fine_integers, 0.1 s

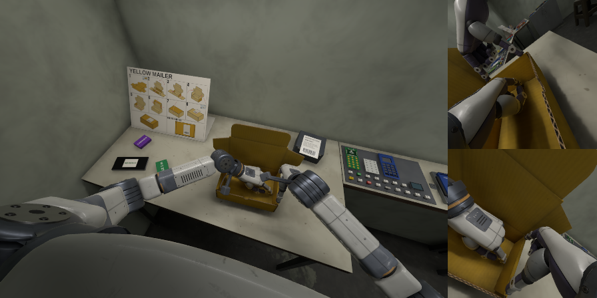R 460 -84 946, 0 6 -100, 100 5 0, 74, tips 15 -14 122, 15 106 124, 6 44 74, -10 40 66, -22 39 59. L 454 -8 860, 4 -21 -98, -18 96 -21, 0, tips 32 -78 94, 29 -106 123, 5 -40 64, -10 -38 59, -22 -37 54. Head 18 52. Camera 116 23 1534, 59 19 -79, 31 -95 0
45980,-8351,94599,-21309,-22465,-657,7420,1459,-1441,12220,1474,10583,12356,649,4376,7406,-986,4049,6598,-2168,3922,5942,45407,-792,86021,-2909,30878,-3272,0,3236,-7815,9413,2894,-10577,12265,529,-4035,6393,-1003,-3779,5856,-2223,-3715,5406,3153,9086

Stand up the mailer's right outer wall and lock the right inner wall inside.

45813,-8304,92526,-21333,-22512,-531,5904,1856,208,12720,1817,10134,12555,651,4375,7396,-997,4076,6618,-2064,3910,5901,45599,-469,85911,-2951,30972,-3229,39,3227,-7829,9400,2997,-10519,12267,527,-3997,6426,-1012,-3802,5823,-2202,-3718,5395,3160,9083
